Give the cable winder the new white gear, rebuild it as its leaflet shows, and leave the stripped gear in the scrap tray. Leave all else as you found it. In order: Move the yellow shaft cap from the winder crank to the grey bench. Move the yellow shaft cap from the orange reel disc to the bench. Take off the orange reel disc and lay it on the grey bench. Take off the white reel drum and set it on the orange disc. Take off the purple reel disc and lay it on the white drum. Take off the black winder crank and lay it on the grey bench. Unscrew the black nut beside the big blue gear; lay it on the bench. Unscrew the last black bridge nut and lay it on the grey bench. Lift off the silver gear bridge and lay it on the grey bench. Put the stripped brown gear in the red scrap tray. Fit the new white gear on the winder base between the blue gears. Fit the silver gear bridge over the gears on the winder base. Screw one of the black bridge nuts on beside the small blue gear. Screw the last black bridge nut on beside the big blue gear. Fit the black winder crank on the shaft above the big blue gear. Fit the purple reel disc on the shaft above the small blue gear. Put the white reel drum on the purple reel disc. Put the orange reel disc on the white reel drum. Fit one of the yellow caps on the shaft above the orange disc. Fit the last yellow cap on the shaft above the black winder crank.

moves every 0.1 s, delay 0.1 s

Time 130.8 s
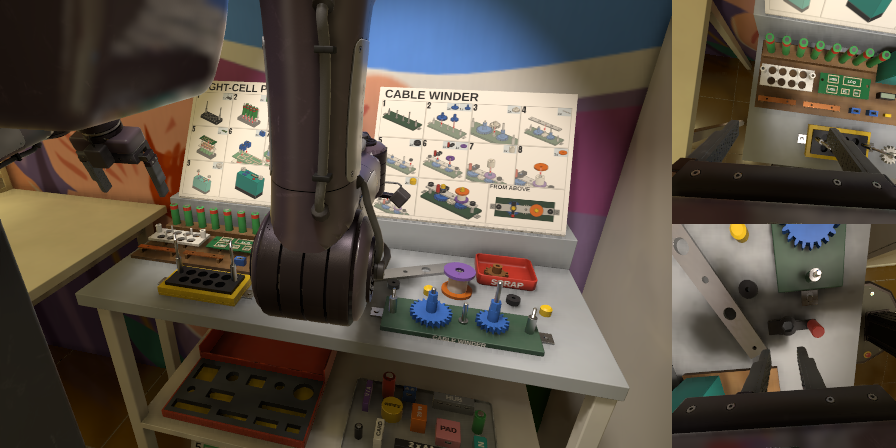C526 R504601412501600500477500403032e498544322 L405572433506594534598500483110e384541328

R445500485
R452502487
R462504490
R477504494
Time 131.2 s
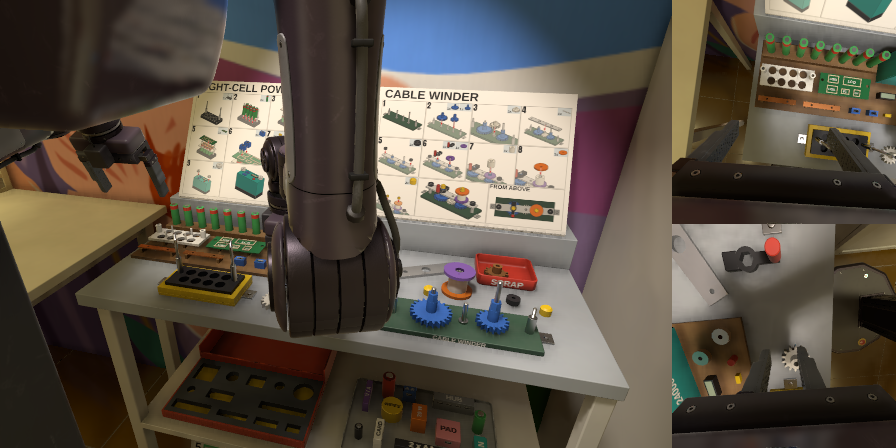C526 R480601406501600500477500403032e502544319 L405572433506594534598500483110e384541328

R489504496
R496503498
hold
hold
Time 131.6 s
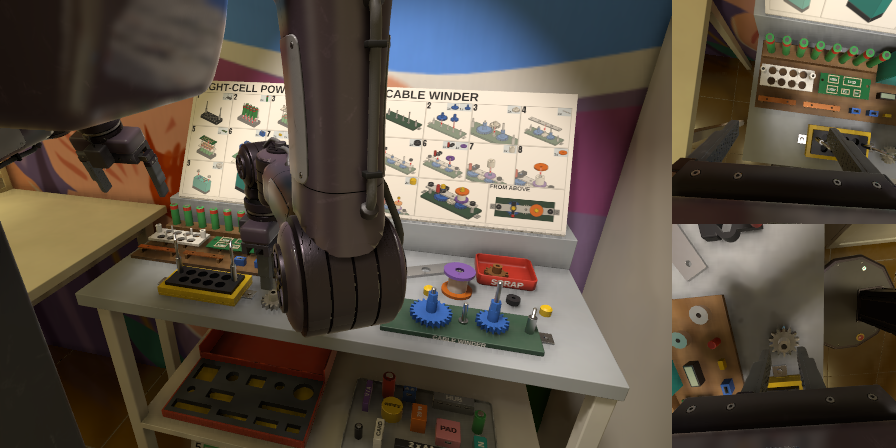C526 R473603405500600500477500403032e503544320 L405572433506594534598500483110e384541328

hold
hold
hold
R501500499
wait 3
R501506499
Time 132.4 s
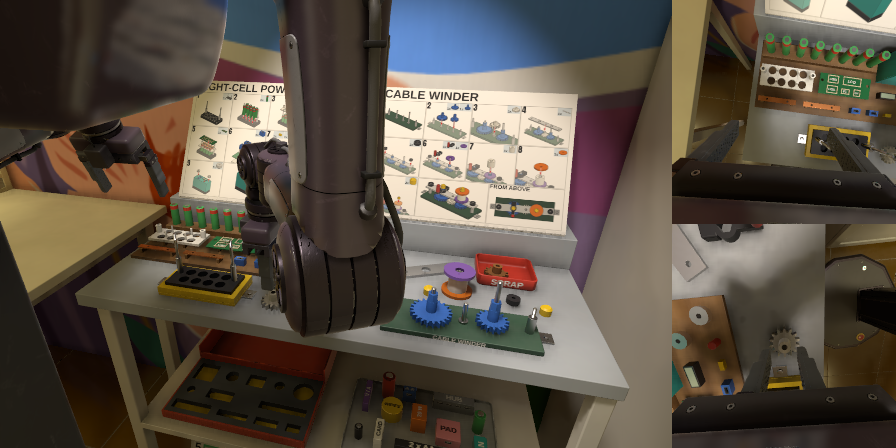C526 R473603405500600500477500403032e502544320 L405572433506594534598500483110e384541328

R502513499
R501516499
R500516499
R500511500
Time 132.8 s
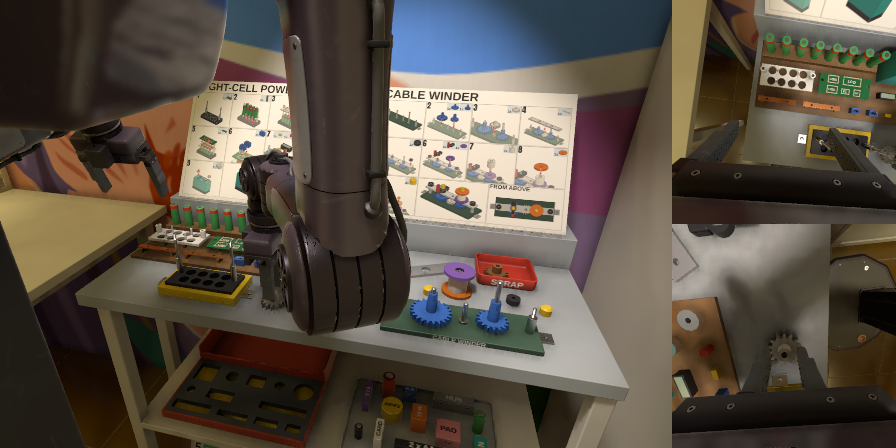C526 R473609405500600500477500403032e503544321 L405572433506594534598500483110e384541328

R501505500
hold
hold
hold
R500499499500500500468
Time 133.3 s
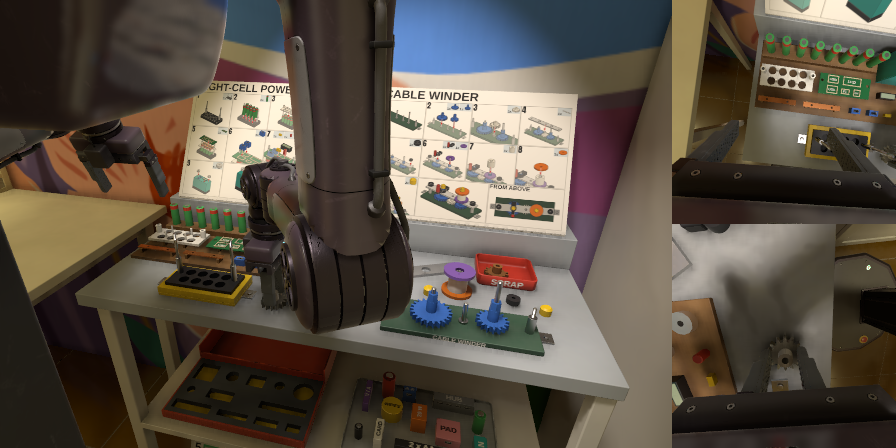C526 R474612405500600500477500403032e504544321 L405572433506594534598500483110e384541328

hold
hold
hold
R500500499
hold
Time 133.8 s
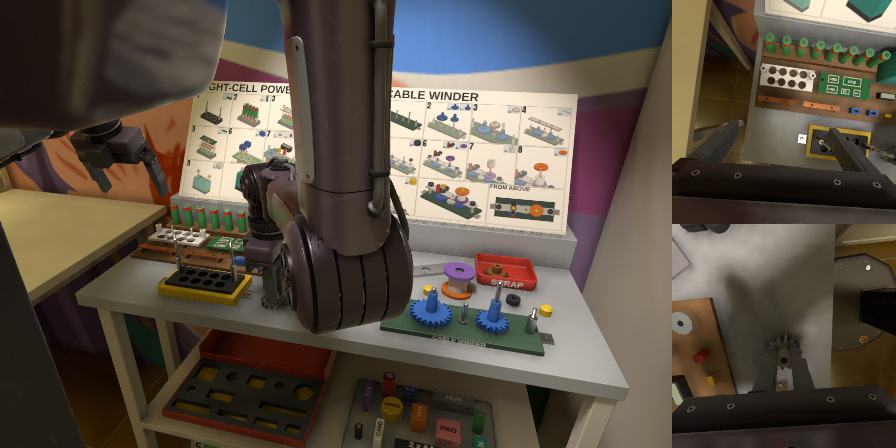C526 R474612405500600500477500403016e504544321 L405572433506594534598500483110e384541328

R500499499
R500497499
R500493499
R501484499
R504474498
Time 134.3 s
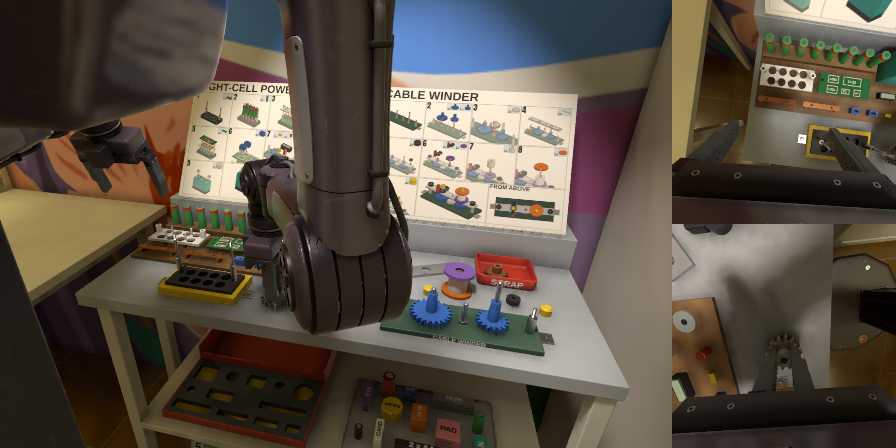C526 R474609405500600500477500403016e504544321 L405572433506594534598500483110e384541328

R516465497 L500499499
R530462495500501500500e494497484
R545471493500503500500e494496481
R554483491500504499500e489497483
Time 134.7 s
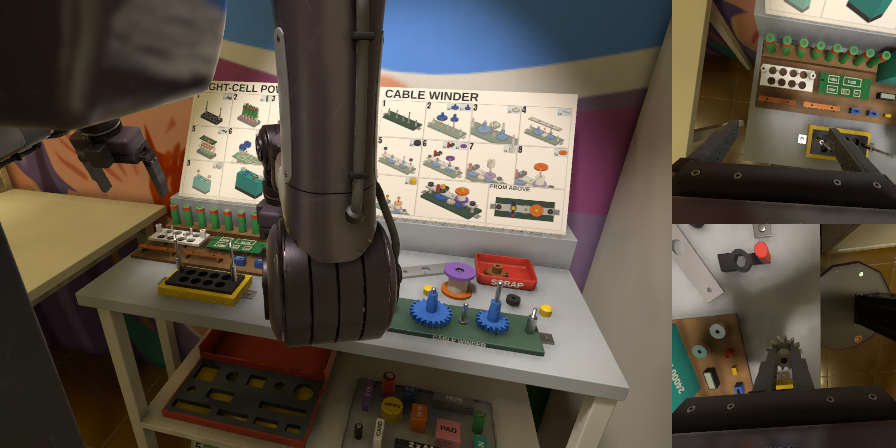C526 R483594404499600500476500403016e501543316 L405571433506594534598500483110e384541328

R559492491500503499500e485497487
R560498491500503500500e485498494
R559500491500504500500e485499501
R559500491500504499500e486501508
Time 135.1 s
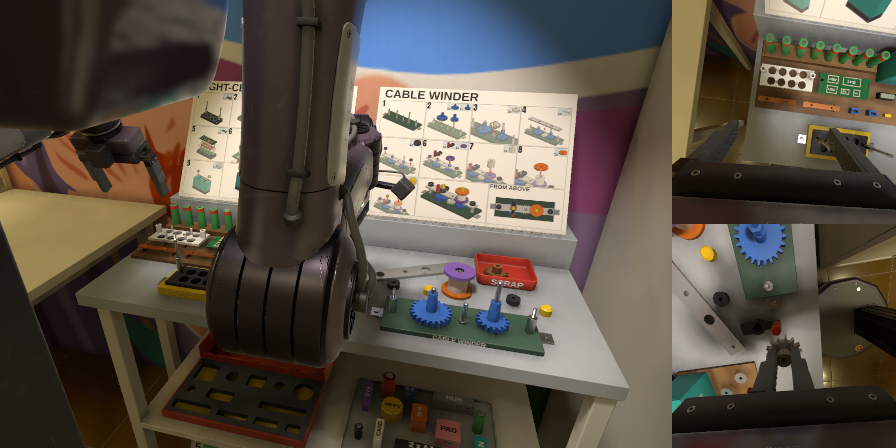C526 R509591399499600500471500404016e494542310 L405572433506594534598500483110e384541328

R559500492500503499500
R559500492500503499500
R559499491500503499500
R557500492500503499500
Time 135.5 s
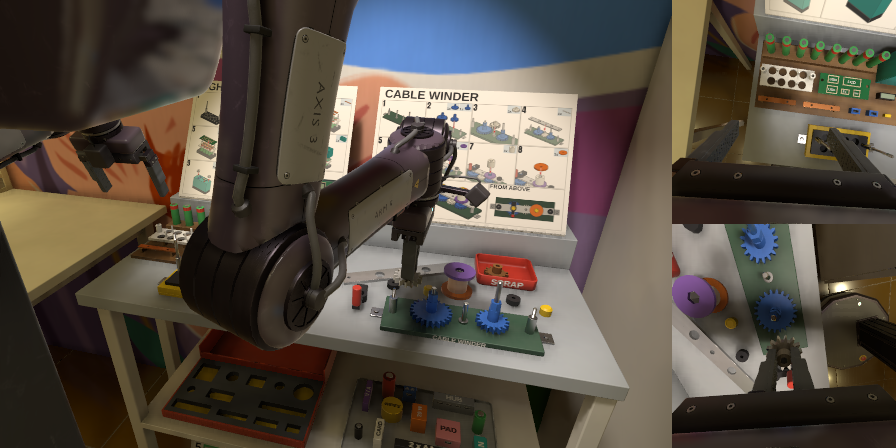C526 R535591394500600500466500406016e488542316 L405571433506594534598500483110e384541329

R549502493500503499500
R539505495500502499500
R523510497
R511514498501501499500
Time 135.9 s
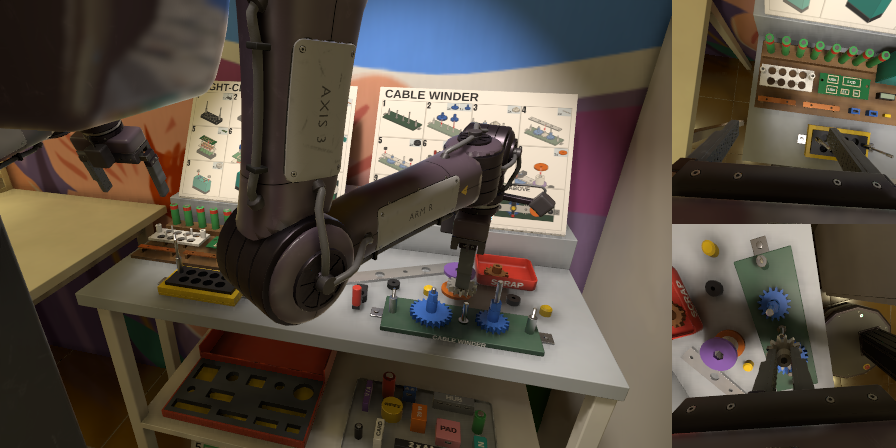C526 R554593391500600500462500407016e491544326 L406571433506594534598500483110e384541328

R504511499
R500506499500500500500
hold
R499500500
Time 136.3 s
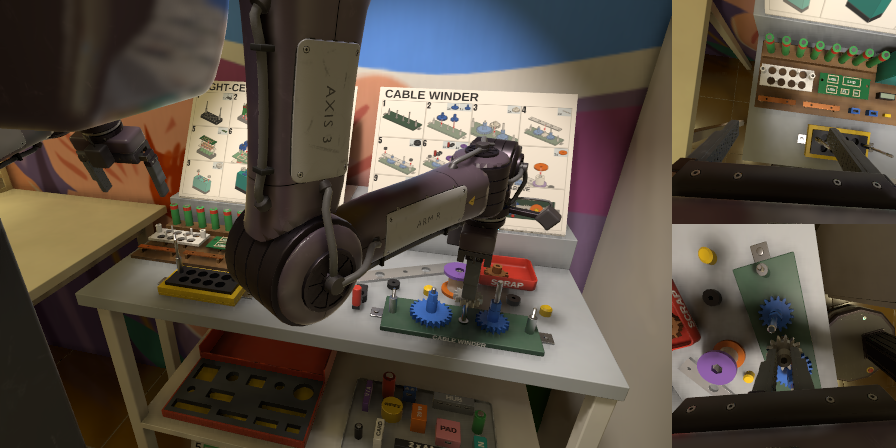C526 R556598390500600500462500408016e493544326 L405571433506594534598500483110e384541328

hold
hold
R499499499500494500500
R499500499500488500500
R499503499500491500500
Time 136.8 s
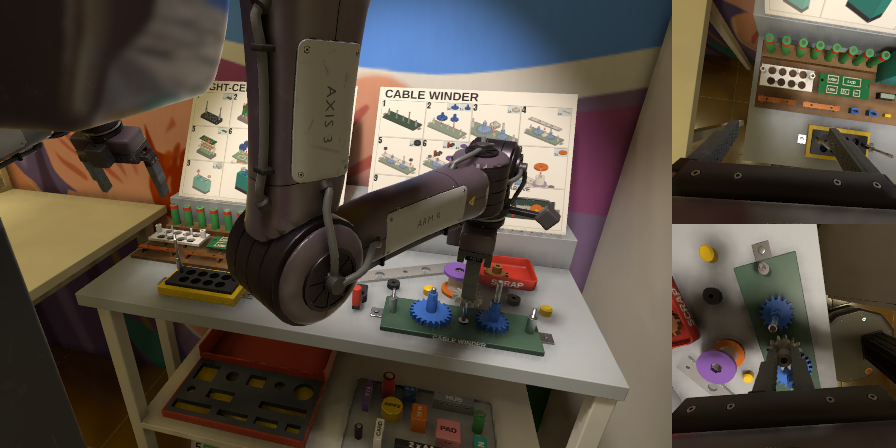C526 R556598390500600500466500406016e493544326 L405571433506594534598500483110e384541328

R500506499
R500506499
R500505499
hold
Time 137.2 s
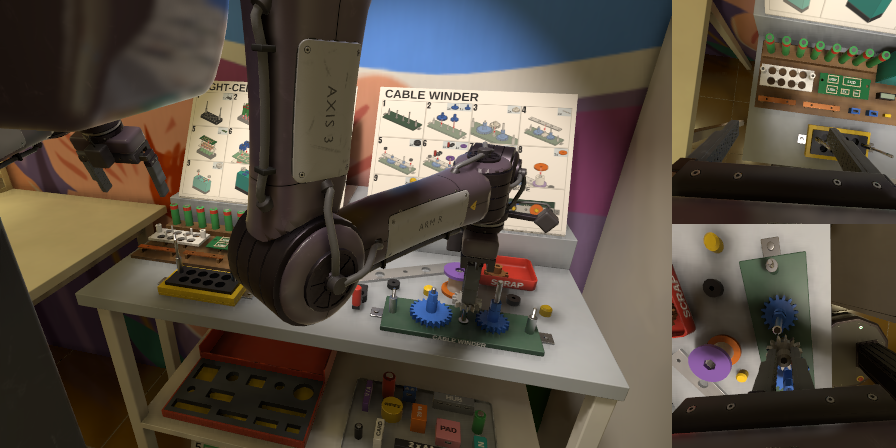C526 R556600390500600500473500404016e494544326 L405571433506594534598500483110e384541328

hold
R499499500
hold
hold
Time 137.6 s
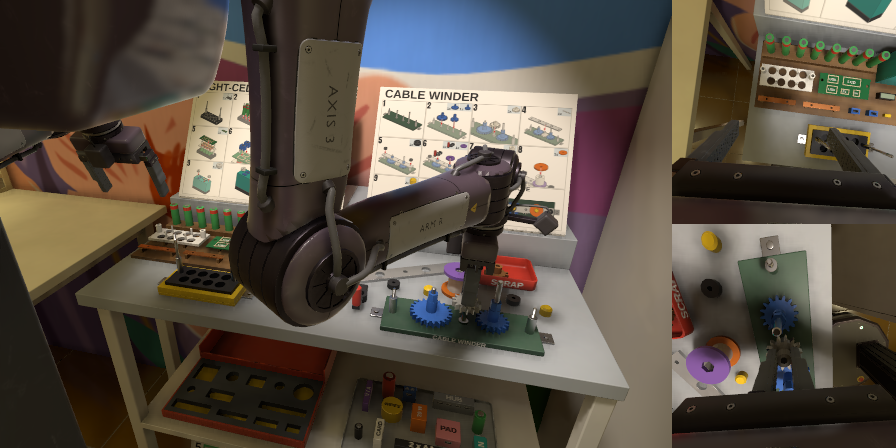C526 R556601390500600500473500404016e494544325 L405571433506594534598500483110e384541328

R500502499
R500505499
R499509499
R499512499
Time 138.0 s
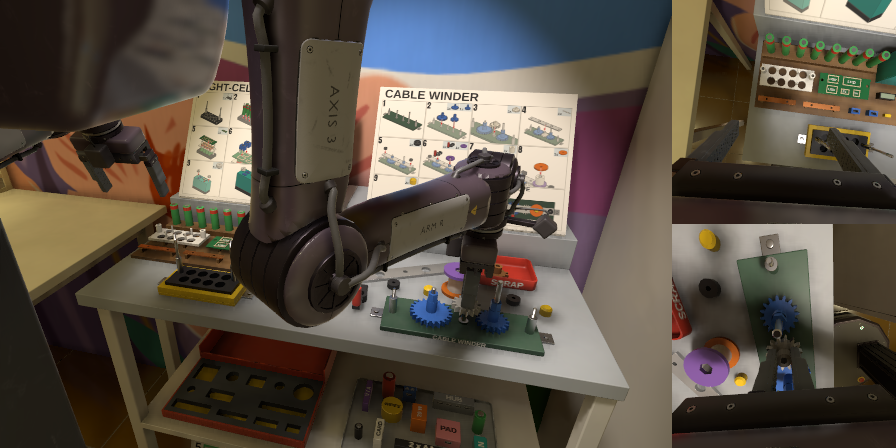C526 R556603390500600500473500404016e494544325 L405571433506594534598500483110e384541328

R500512499
R500510499
R499506499
R499503500
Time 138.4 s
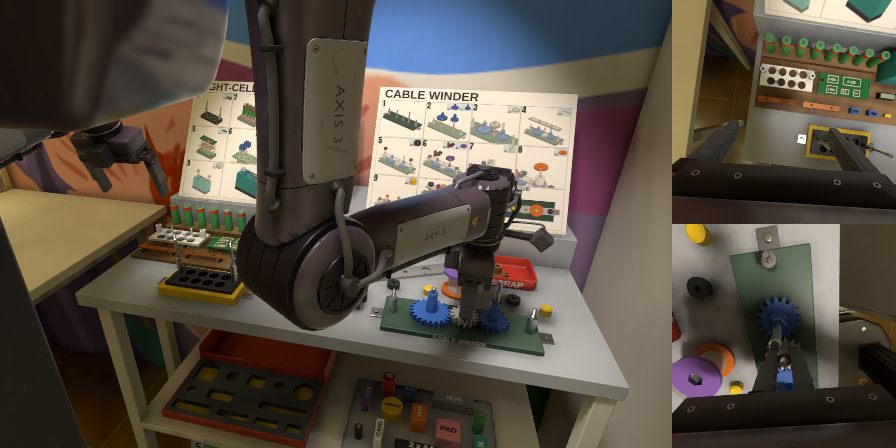C526 R556608390500600500473500404016e496544324 L406571433506594534598500483110e384541328

hold
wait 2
R500501499500500500530
hold
hold
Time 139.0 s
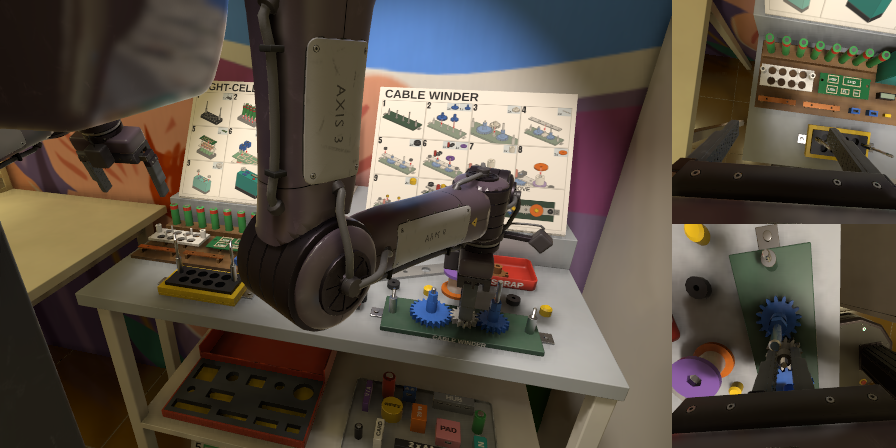C526 R556608390500600500473500404016e496544324 L405571433506594534598500483110e384541329

hold
hold
hold
R499498500
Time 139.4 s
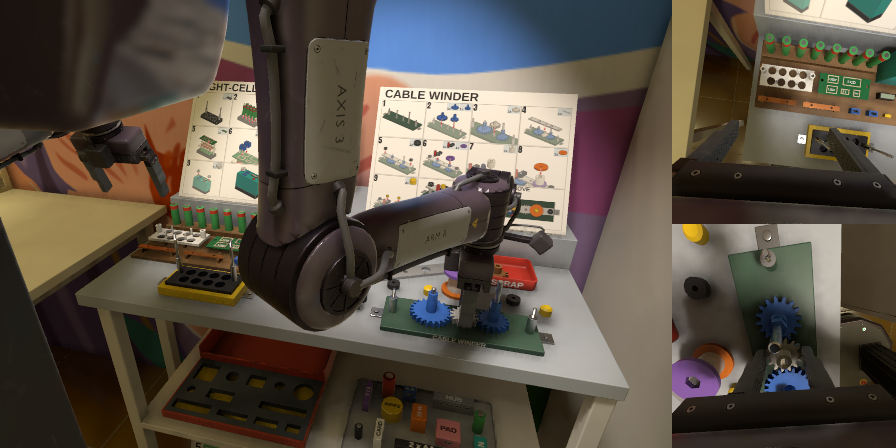C526 R556609390500600500473500404046e496544324 L406571433506594534598500483110e384541329

R499495500
R499491499
R499483500
R497477503501499500500
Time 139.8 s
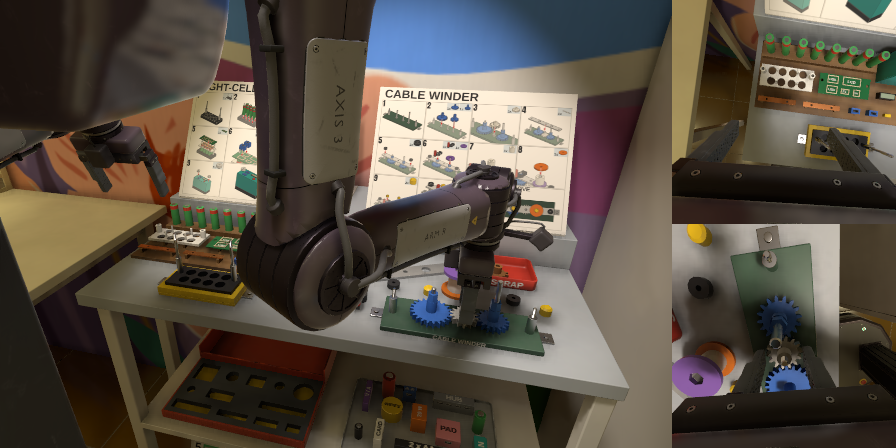C526 R556607390500600500473500404046e495544324 L405571433506594534598500483110e384541328

R491483514500495500500
R484492526500490500500
R478496539500486500500
R473499548500483500500
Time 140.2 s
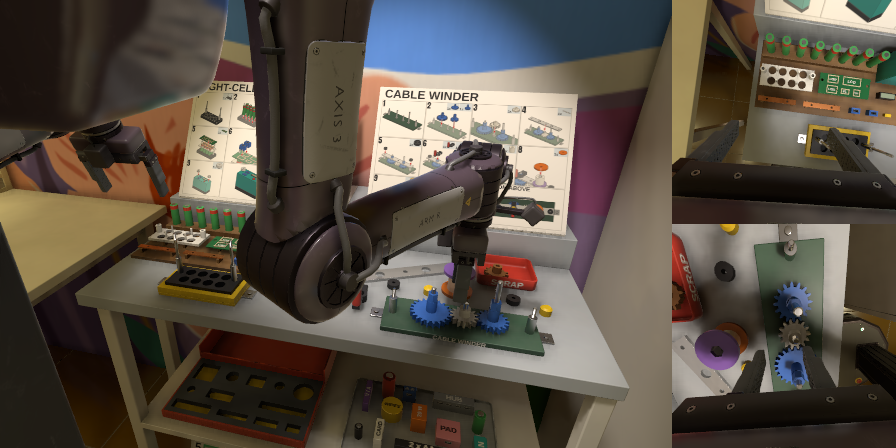C526 R552600397500600500481500402046e496544327 L405571433506594534598500483110e384541328

R472505551500482500500
R472511550500482500500
R475515543500485500500
R480516534501488500500
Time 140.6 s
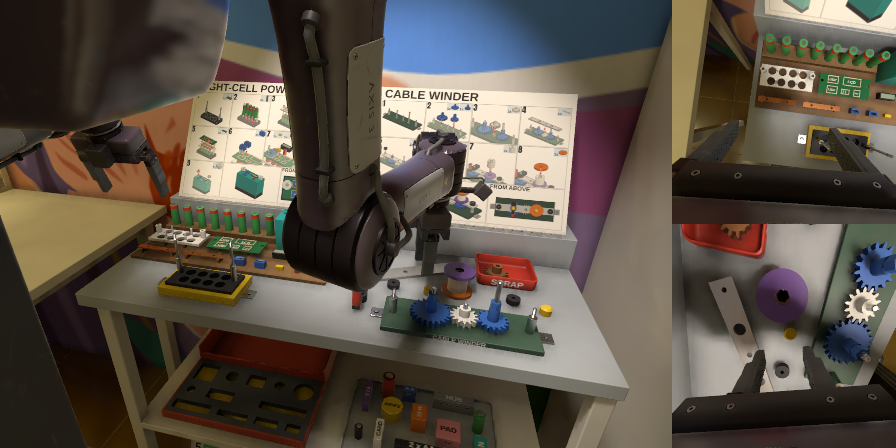C526 R541602420500600499508499400046e504544338 L405571433506594534598500483110e384541328

R487511521501492501500
R494505510501496501500
R497502503
hold
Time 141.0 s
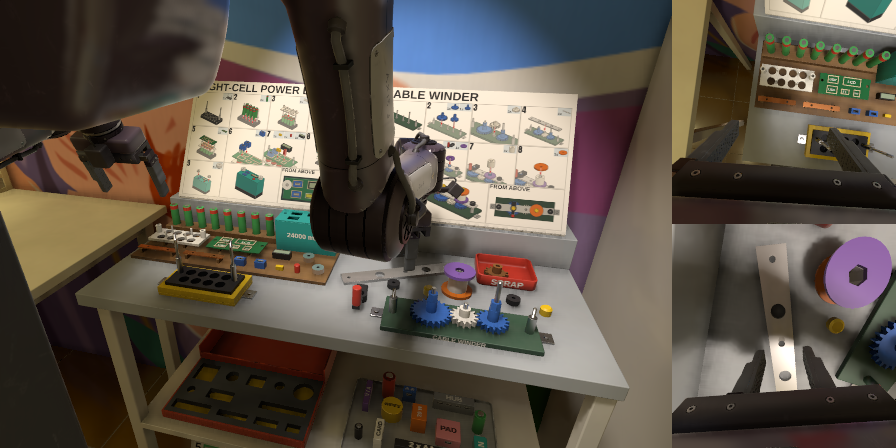C526 R536608431500600499520499402046e509542346 L405571433506594534598500483110e384541328

hold
hold
R500504500
R500509500
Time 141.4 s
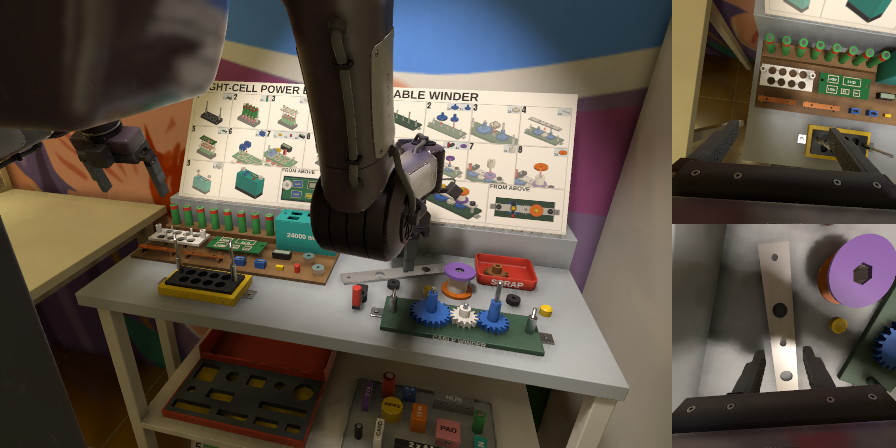C526 R536608431500600500521500402046e509542346 L405571433506594534598500483110e384541328

R500512499
R500513499
R500509499
R499504499
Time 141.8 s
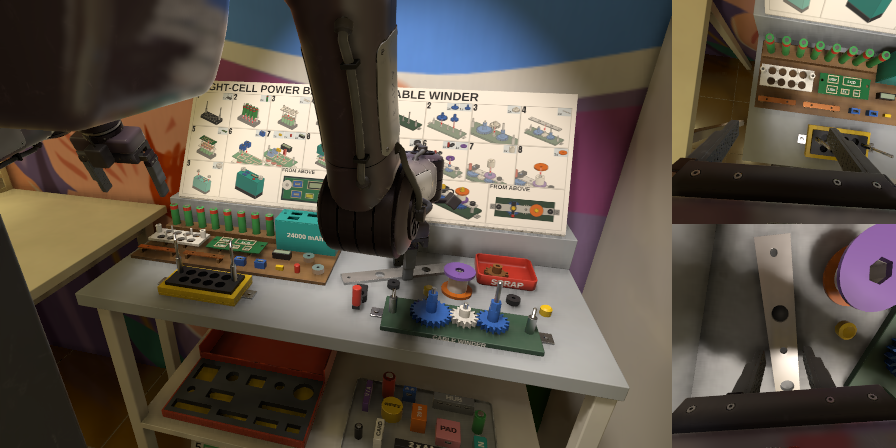C526 R536614431500600500521500402046e510542347 L405571433506594534598500483110e384541328

R499501499
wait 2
R500499499500500500460
R500499499500500500460
R499499499500500500460
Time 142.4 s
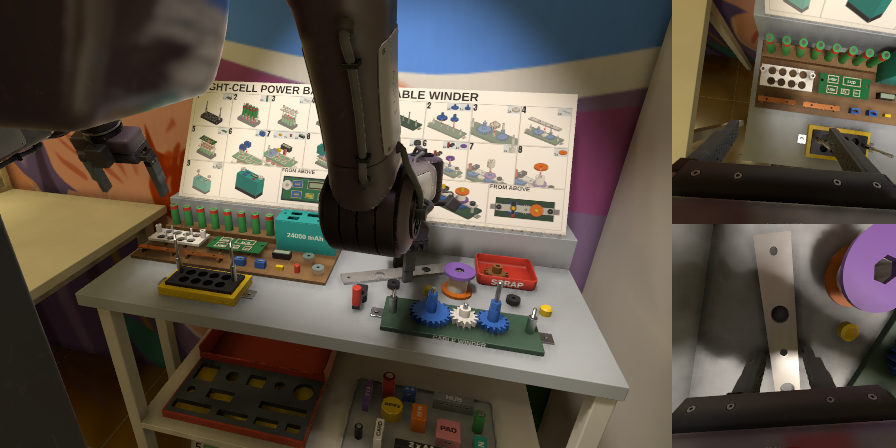C526 R536614431500600500521500402046e511542347 L405571433506594534598500483110e384541328

R499499499500500500461
hold
hold
R500497499
R500495499
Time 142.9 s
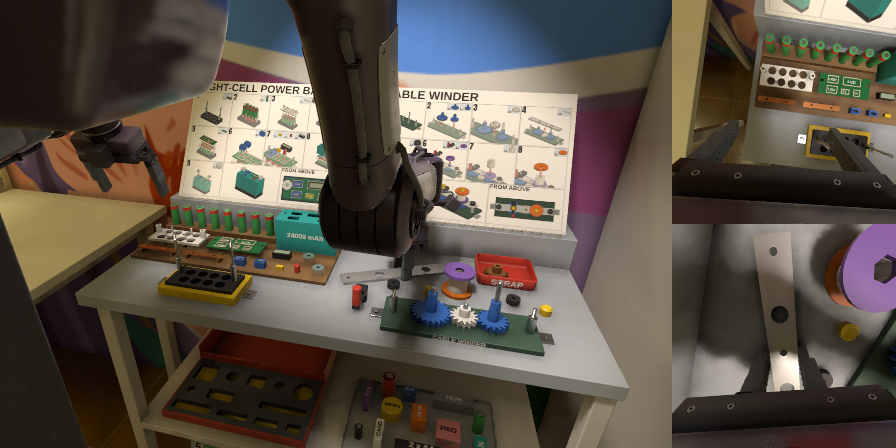C526 R536614431500600500521500402033e511542347 L405571433506594534598500483110e384541328

R499487500
R499475499
R502463494501502500500
R506455485500504500500
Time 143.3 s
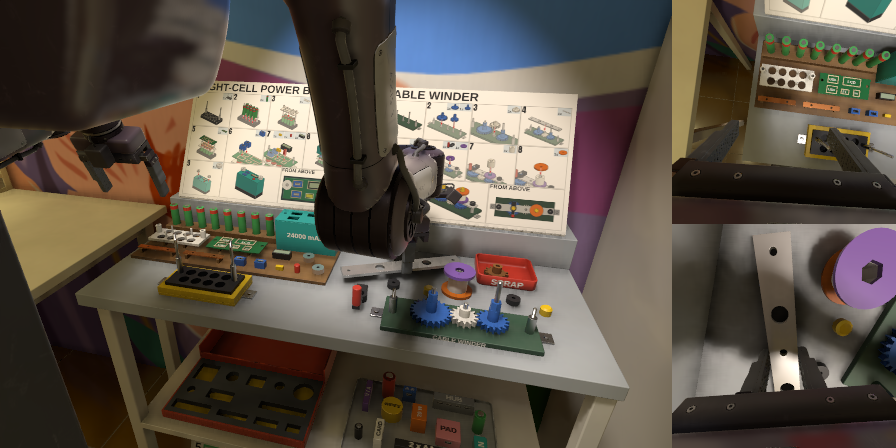C526 R536609431500600500521500402033e509542346 L406571433506594534598500483110e384541328

R513456472500508500500
R521464457500513500500e482504477
R526477446499517500500e483503472
R528489443499518500500
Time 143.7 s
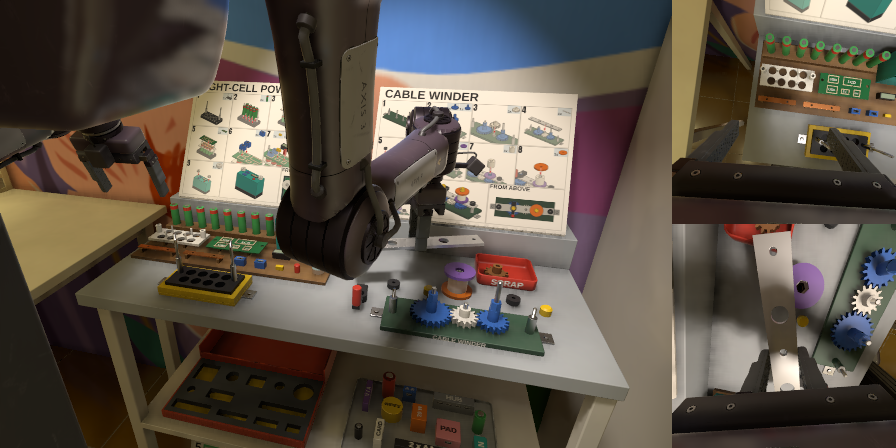C526 R541591419500600501508501400033e500544339 L405571433506594534598500483110e384541328

R526497447499517500500
R523500454499514500500
R517500466500510499500
R509500481500506499500
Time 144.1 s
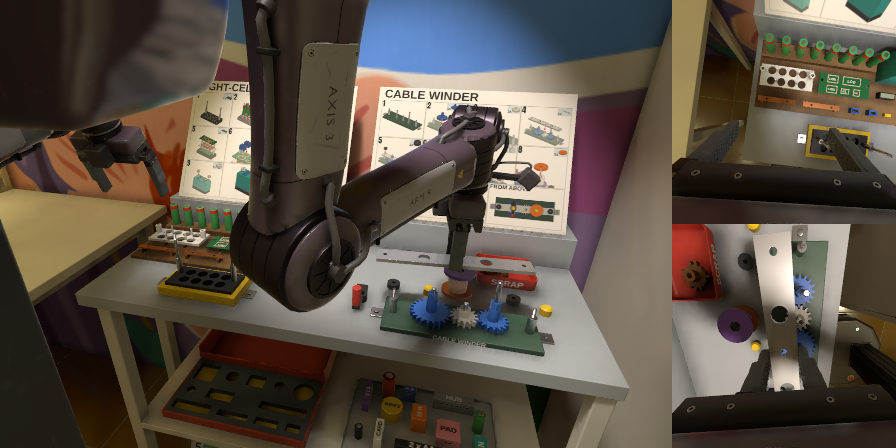C526 R552588396500600501483500401033e492544330 L406571433506594534598500483110e384541328

R503500491499503500500
hold
R500499499
hold
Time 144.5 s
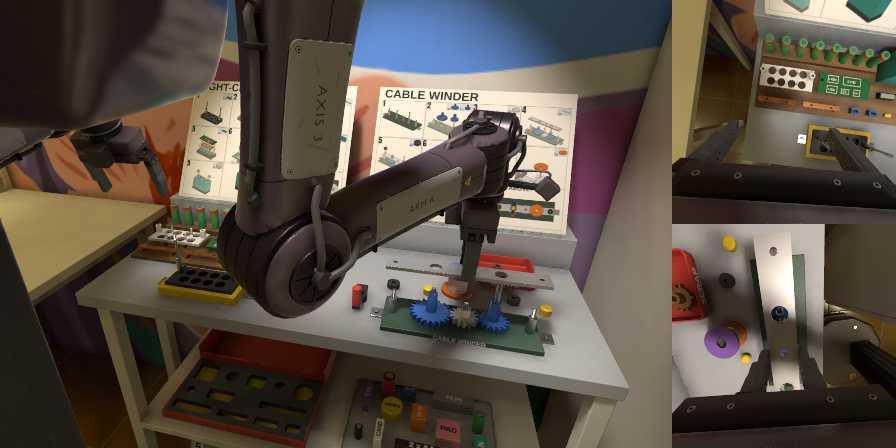C526 R554588391500600500477500403033e491544328 L405571433506594534598500483110e384541328

hold
R500499499
R500500499
R500503499
R500508499
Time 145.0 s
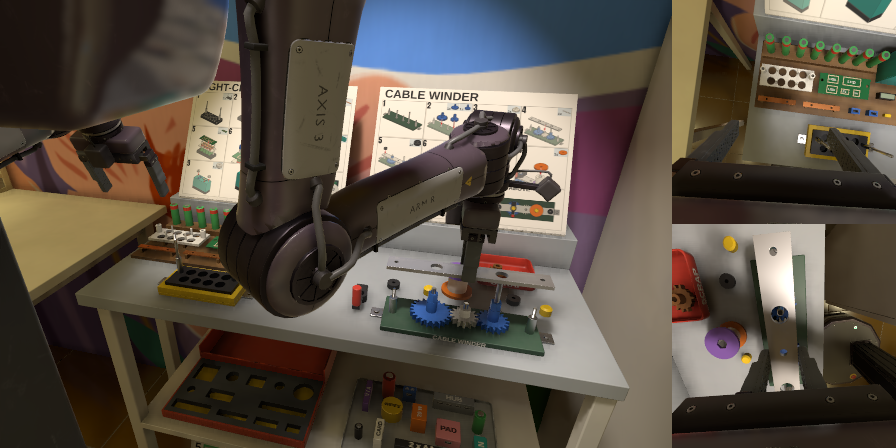C526 R554589391500600500477500403033e491544328 L405571433506594534598500483110e384541328

R499515499
R499520499
R500520499
R500516499
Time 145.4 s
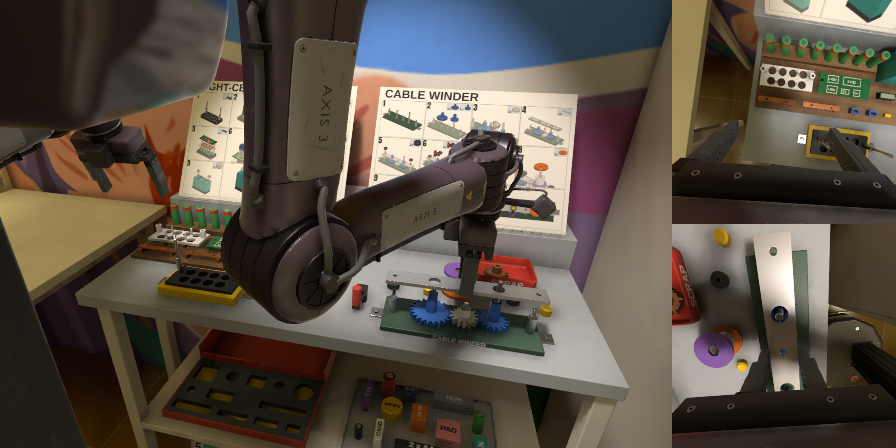C526 R554596391500600500477500403033e492544326 L405571433506594534598500483110e384541328

R499510499
R499505500
hold
R500499499
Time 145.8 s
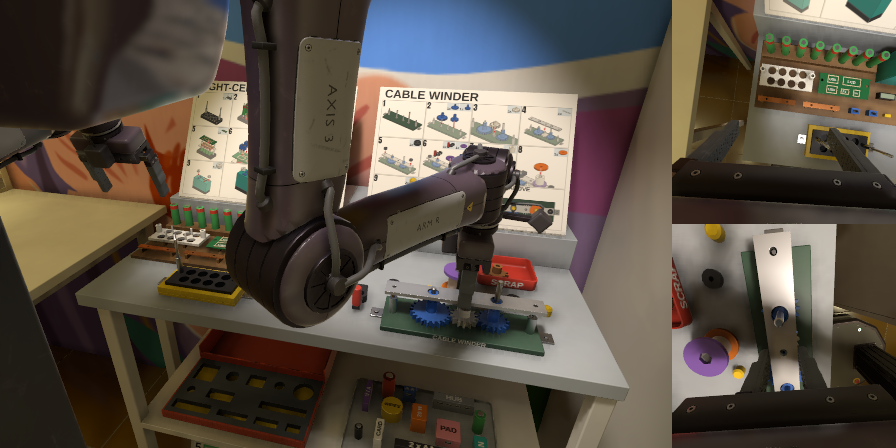C526 R554601391500600500477500403033e493544325 L406571433506594534598500483110e384541328

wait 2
R499501499
R499504499
R500507499
R500507499
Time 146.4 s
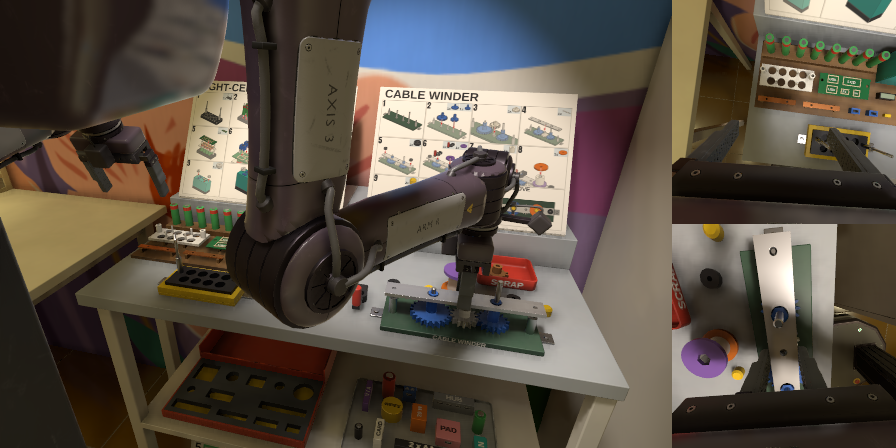C526 R554602391500600500477500403033e494544325 L405571433506594534598500483110e384541328

R499505499
R499503500
hold
hold
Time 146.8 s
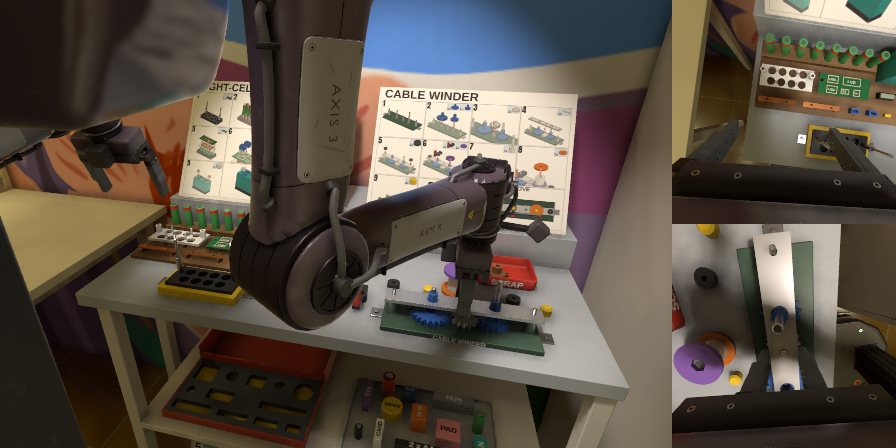C526 R554605391500600500478500403033e494544324 L405571433506594534598500483110e384541328

hold
R499500499501500500513
hold
R499500499500500500500
hold
